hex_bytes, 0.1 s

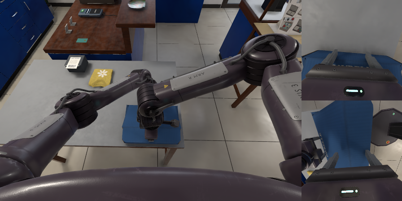R 3 612 236, 0 99 17, -1 17 -99, 86. L -3 727 436, 1 98 17, 100 0 -2, 90. Base. Head 0 57. Camera 791, 0 84 54, 100 0 0

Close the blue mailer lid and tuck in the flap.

80080682F8008008003868008008008008008002FA800800800800800
